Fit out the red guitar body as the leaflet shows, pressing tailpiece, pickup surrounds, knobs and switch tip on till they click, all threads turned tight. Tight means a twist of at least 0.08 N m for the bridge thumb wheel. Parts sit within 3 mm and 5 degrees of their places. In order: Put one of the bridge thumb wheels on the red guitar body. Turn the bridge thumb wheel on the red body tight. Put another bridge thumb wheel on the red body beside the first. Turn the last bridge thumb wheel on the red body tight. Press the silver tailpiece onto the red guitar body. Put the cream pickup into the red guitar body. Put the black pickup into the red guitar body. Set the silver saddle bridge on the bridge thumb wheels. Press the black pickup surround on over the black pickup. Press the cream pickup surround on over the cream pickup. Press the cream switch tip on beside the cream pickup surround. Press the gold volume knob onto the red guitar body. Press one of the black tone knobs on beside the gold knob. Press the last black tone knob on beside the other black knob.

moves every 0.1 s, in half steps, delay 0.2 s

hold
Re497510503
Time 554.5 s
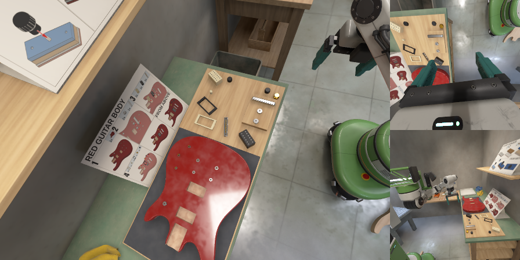C567 R573620334495599509596507473094e602598259

Re490526512
hold
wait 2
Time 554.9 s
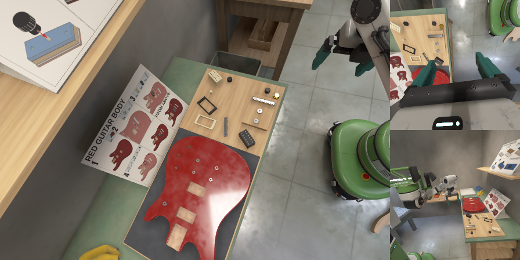C567 R573620334495599509596507473094e601601260

B501500501
B505502505
B512506511
B519509518
B525512524
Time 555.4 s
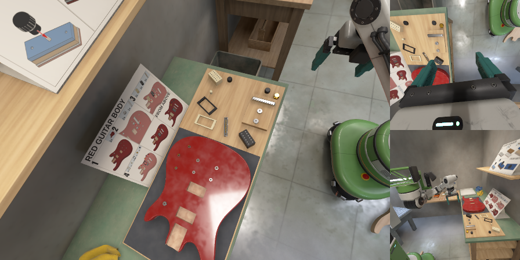C567 R572620333495599509596507474094e600601260

B529514528
B533516532
B535517534
B535517534
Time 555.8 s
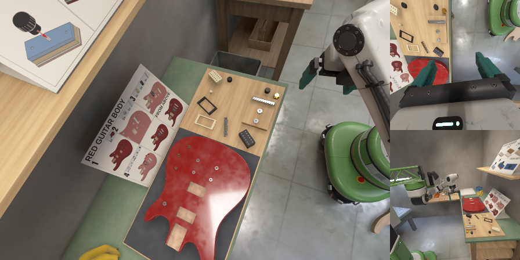C567 R561620318494599509598507481094e594601247

R502498501 B535516533
B532515531
B528513527
B522511521
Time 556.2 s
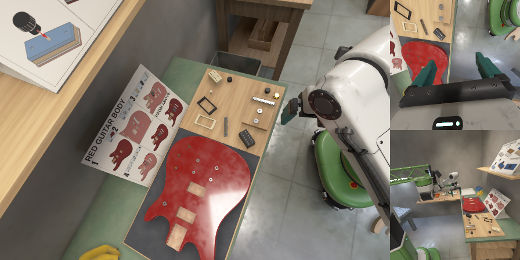C567 R546620295493599508599507491094e586601228

B516508515
B509504509
hold
hold
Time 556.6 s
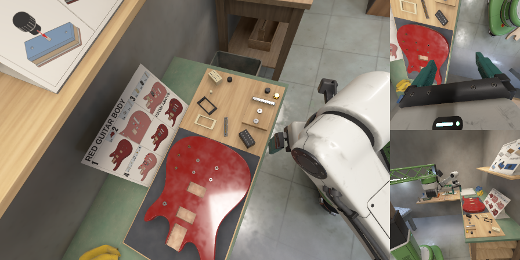C567 R538620280493599508600507497094e582601215

hold
hold
hold
hold
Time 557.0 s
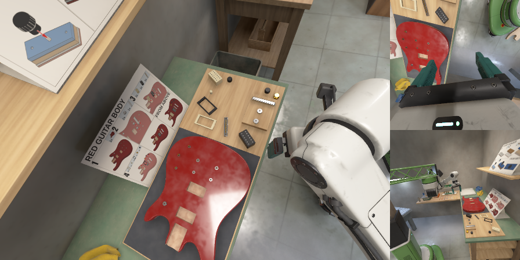C567 R538620278493599508600507498094e582601214

hold
R499496504502502501500
R497494510504504501500
R496492513508504502500
R495488517510504503500e493514504
R494484519511506505500e487520509
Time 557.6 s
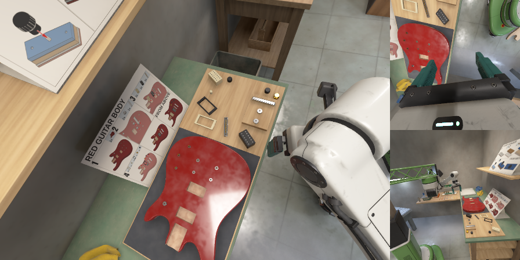C567 R537619279493599509600508496094e582601214

R493482523513510506500e487524509
R492480527517512505500e486526511
R491476531519512506500e481526515
R492474533520512508500e480530517
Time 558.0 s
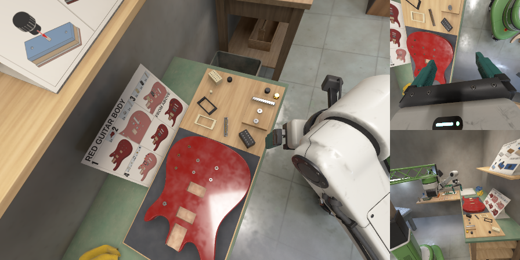C567 R536616283490598517599511492094e579605216

R494468534522514509500e480532517
R494464534526516510500e479536521
R494462534528516511500e478540525
R496458534530518511500e477542527
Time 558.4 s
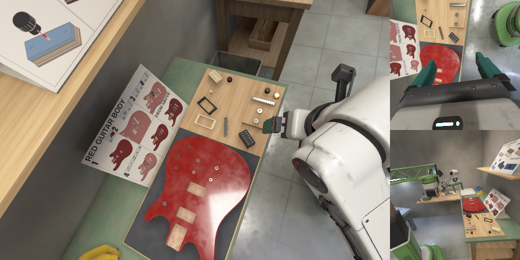C567 R535611290487594533597518485094e575611219

R498456533532518512500e479544529
R500454529536518513500e479548534
R503450524538518513500e478552537
R504450520540520514500e479554542
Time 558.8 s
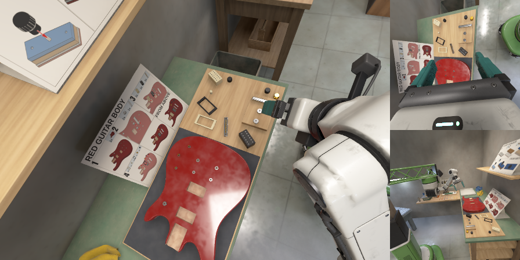C567 R534602297486583554593530478094e570619225

R506450514542520515500e482554547
R507450506543518515500e485556550
R509450498545518516500e486558552
R511454491547516516500e490560555
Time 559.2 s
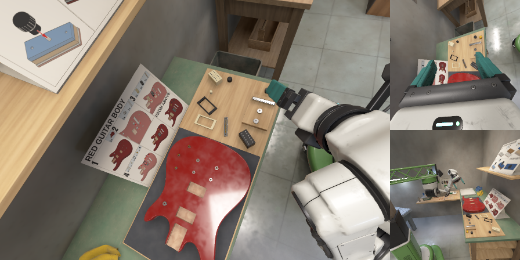C567 R534591301488562578586546477094e566630233

R512460481550514515500e497562560
R511464472552512516500e502562563
R509472463552512516500e506560564
R511482455554508516500e511560566
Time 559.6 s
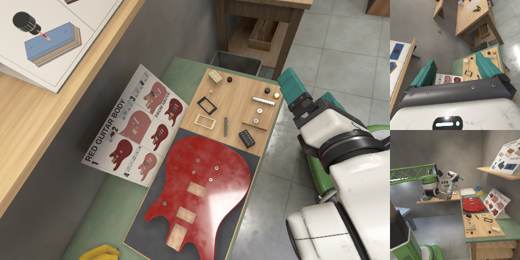C567 R537581299492530595577563486094e564643245

R512490447554504516500e517560568
R512498441554502516500e521556569
R510504438552498516500e525550568
R507506442549492517500e524544566
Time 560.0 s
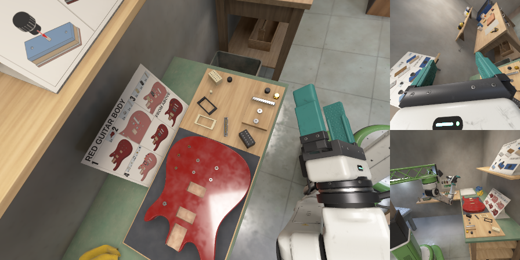C567 R539577289497491600568572509094e567656259

R505502447546488520500e519536562
R503494457541482523500e512526558
R497482468536478525500e501516552
R494470477531474528500e489508549
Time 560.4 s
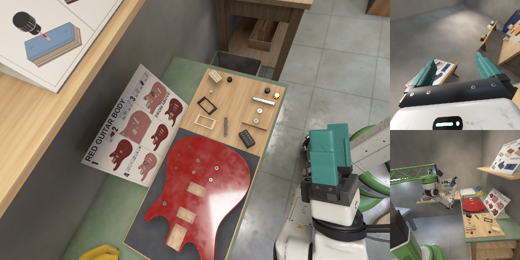C567 R540578277496455589557572539094e572665273

R492460485529472528500e480500546
R490454491527470529500e475496547
R492452493527468529500e472492550
R493454489528466525500e473492555
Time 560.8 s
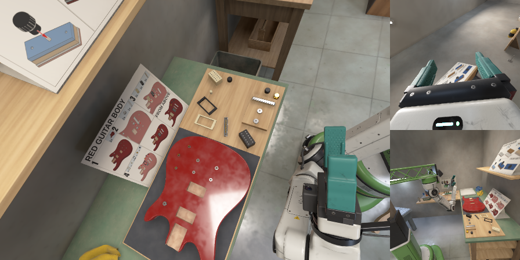C567 R539573271491434575534569565094e570667283

R494458486529466523500e476492558
R495464482529466521500e480492559
R496472480532464518500e485492564
R497480476533464514500e490492568
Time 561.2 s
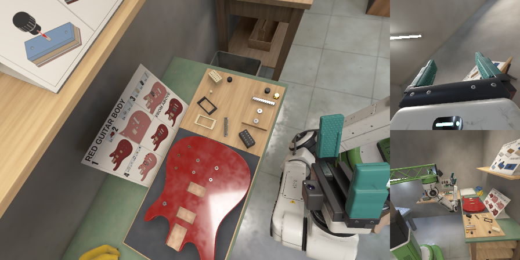C567 R538563269489419557503557582094e564665294

R495488474533464510500e496492570
R494496471534462506500e500492571
R494504471535462502500e505492573
R492514470534462498500e511492574
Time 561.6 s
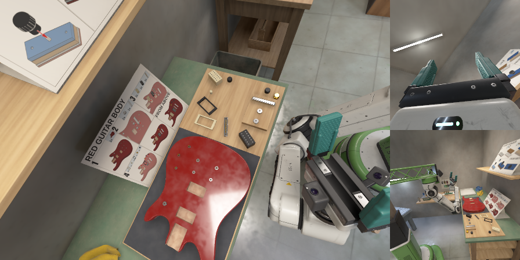C567 R537559264487407533474536590094e562663308

R492522470533462493500e515492574
R490532470533464489500e522492573
R490540472532464485500e529492571
R489550474531464480500e535492571
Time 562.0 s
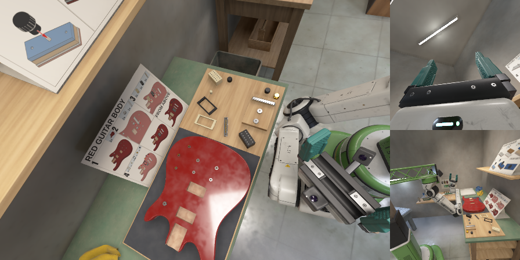C567 R535562257480402504449514585094e564662324

R490558476530464476500e539492570
R492564479527466473500e543490565
R491572481526466468500e547488564
R490582478529464461500e551486566
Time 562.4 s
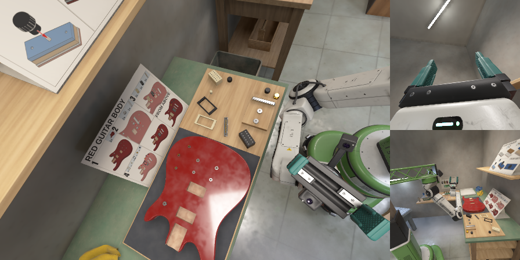C567 R533572252469408476429505571094e571660339

R485602475535464452500e552478570
R478624470541464448500e548468571
R472636475548466445500e536458569
R472640483550472446500e523450563
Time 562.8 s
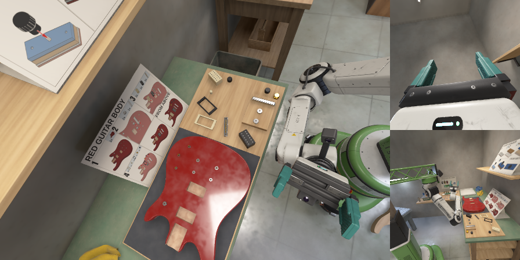C567 R530590247455428448416515552094e582657353

R473638498551480448500e512448558
R476634511550484450500e505446552
R477630527548488452500e501446546
R479622544547494454500e498444541
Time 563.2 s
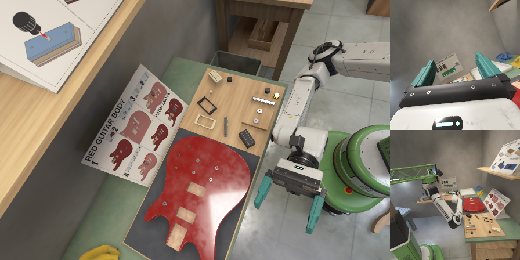C567 R524620243448471420416533543094e587647366

R483616556547496456500
R486606567545500455500
R492596575542504456500
R496584584542506458500
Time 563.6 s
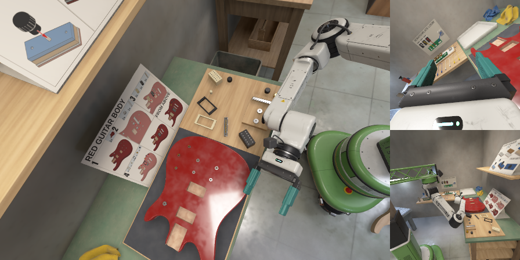C567 R520646252451518415427544551094e587635375

R498574591541508462500
R503564595538512463500
R507556596536514465500e498446520
R509544597536514465500e495450515
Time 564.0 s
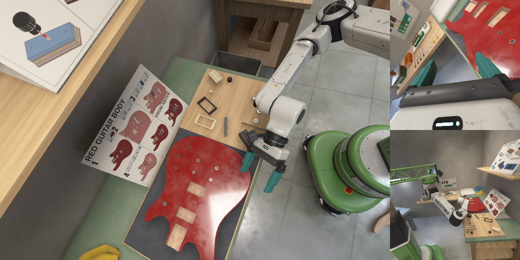C567 R519665269460556428443547568094e587624381

R509534595535514469500e494452513
R512526593531516472500e497454511
R515520590529516473500e497456510
R516512584528516475500e497458510
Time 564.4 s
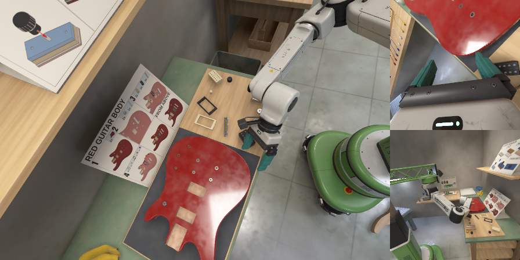C567 R521675290470581449463539584094e587613385

R516504580528516477500e496460507
R515500575525516478500e494462505
R515496569522514482500e495464503
R515494561522514484500e498468506
